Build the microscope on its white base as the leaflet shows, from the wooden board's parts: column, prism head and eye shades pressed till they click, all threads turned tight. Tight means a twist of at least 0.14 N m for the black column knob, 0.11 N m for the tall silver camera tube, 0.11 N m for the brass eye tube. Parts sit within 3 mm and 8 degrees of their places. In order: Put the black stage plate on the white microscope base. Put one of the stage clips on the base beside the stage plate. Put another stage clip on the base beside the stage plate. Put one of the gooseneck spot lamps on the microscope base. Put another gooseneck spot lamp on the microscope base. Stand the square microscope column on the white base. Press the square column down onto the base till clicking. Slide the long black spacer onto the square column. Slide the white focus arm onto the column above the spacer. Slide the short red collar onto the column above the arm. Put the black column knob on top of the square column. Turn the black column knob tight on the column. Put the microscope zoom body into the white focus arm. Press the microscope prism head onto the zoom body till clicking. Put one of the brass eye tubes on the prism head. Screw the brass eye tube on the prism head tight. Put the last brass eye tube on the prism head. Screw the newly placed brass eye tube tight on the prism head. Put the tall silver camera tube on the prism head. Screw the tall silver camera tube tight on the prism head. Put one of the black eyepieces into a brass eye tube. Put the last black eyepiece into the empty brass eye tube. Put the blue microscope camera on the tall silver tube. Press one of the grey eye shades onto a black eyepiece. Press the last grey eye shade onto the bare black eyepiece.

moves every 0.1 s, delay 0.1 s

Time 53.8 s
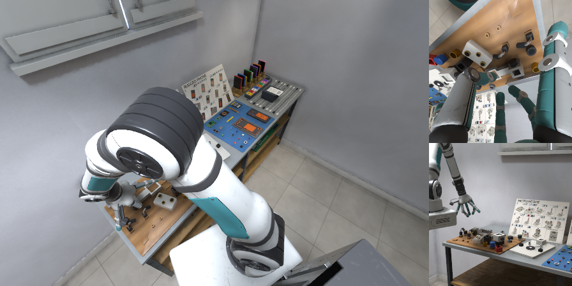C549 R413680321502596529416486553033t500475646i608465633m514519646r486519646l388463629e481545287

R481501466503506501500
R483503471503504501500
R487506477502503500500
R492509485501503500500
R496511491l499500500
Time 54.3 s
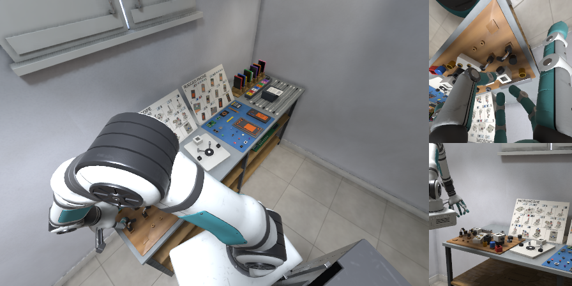C549 R404682306505594533421483559034t500475646i608465633m515520647r486520647l388463629e473549279

R499515497500501500500
R501519499
R501523500
R501524500
R501520500
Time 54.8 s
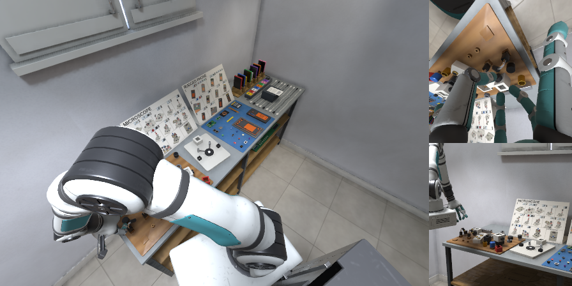C549 R403692305506594534422483560034t500475646i608465633m515520647r486520647l387463629e467555279

R501513500
R502506500
hold
hold
hold
hold
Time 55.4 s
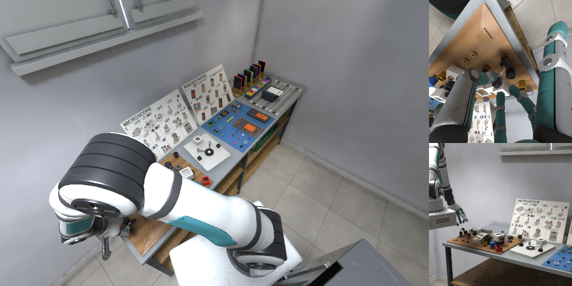C549 R404697305506594534422483560034t500475646i608465633m515520647r486520647l387463629e463558279

R500506500
R500514500
R500522500
R501527500
R501526500500501501500
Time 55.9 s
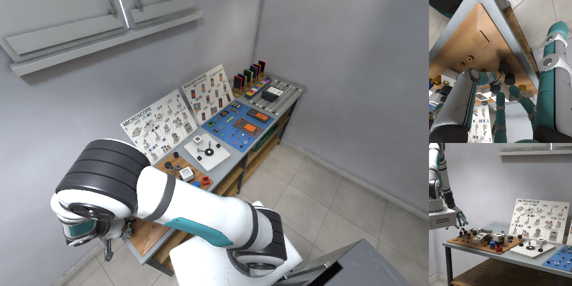C549 R403705305506594534422483560034t500475646i608465633m515520647r486520647l387463629e460562279

R501522500
R502516500
R502510500
R501504500
hold
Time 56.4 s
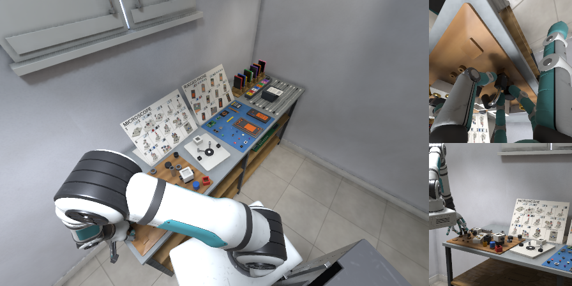C549 R403715305505594533423483561034t500475646i608465633m515520647r486520647l387463629e454569280

hold
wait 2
R501500499t500503500m497497500r502497500
R501500498t500506500m495494500r504494500
Rt500509500m494492500r506492500
Rt500510500m497495499r503495499
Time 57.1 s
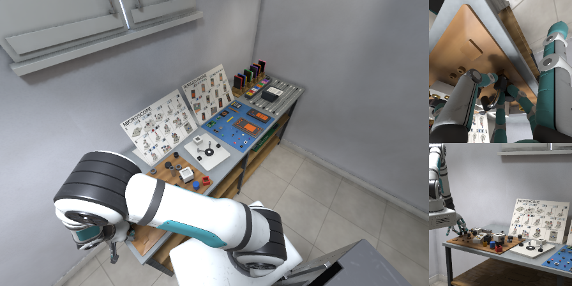C549 R403715305505594533423483561025t500479646i608465633m512517647r488517647l387463629e454569280

R501499500t500505500m496495499r504495499
Rt500503498m497496498r503496498l501500501
Rt500510492i502499498m493490493r507489493l504501503
Rt500518487i499500501m490485489r510484489l506502505
Rt500520487i496501503m489485489r510484489l506502505
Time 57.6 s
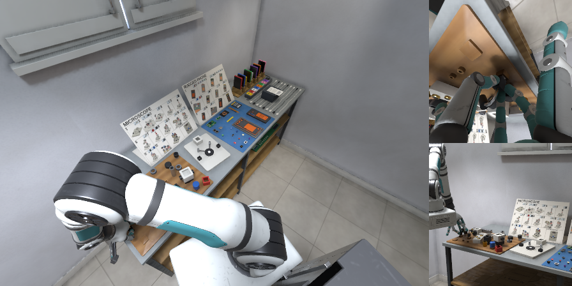C549 R403715305505594533423483561015t500484646i608465634m509512646r492513646l389464631e454569280

Ri495502504l506502505
Ri495502504m490485490r508485490l506502505
Ri494502504m491485490l506502505
Rl506502504
R502498500l506502504
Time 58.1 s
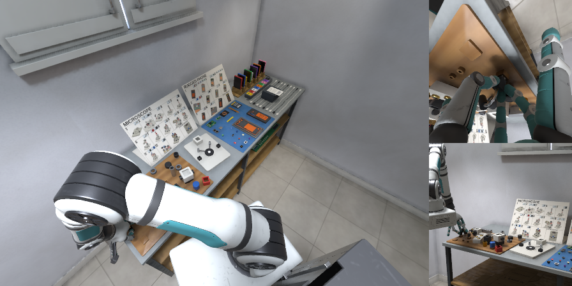C549 R403715305505594533423483561014t500484646i600468640m508512646r493512646l398467638e454569280

Ri496501503r507485490l505502504
Ri495501503l506502503
Ri497501502l503501502
Ri501500499r507484490l500501500
R502495500i500500499l502501501
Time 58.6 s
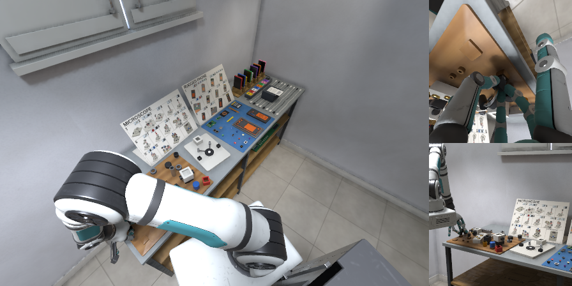C549 R403715305505594533423483561014t500484646i595469643m508512646r493512646l405469643e454569280

R502489500i499500500r506484490l501500500
R501484500i497501501m492485490
R501484500500502500500i495502502l502500501
R502482501500506499500
R504478503500511499500i497501502l503501501
